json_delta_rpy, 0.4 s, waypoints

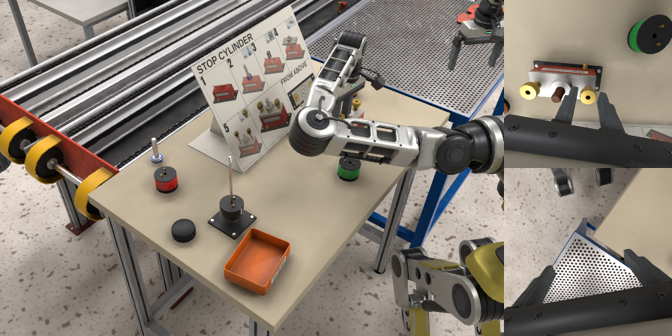R 402 -32 967, 0 0 -100, 0 100 0, 110. L 332 358 891, 0 1 -100, -56 83 0, 32. Base. Camera -681 773 1699, 72 -12 -68, -17 -99 0

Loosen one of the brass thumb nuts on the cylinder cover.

{"right": {"position": {"x": 0.0, "y": -0.1, "z": 0.1}}, "left": {"position": {"x": -0.1, "y": -0.1, "z": 0.1}, "rotation": {"roll": -0.1, "pitch": 0.3, "yaw": -51.3}}, "base": {"forward": -0.2, "left": 0.0, "turn_left": 0.0}}
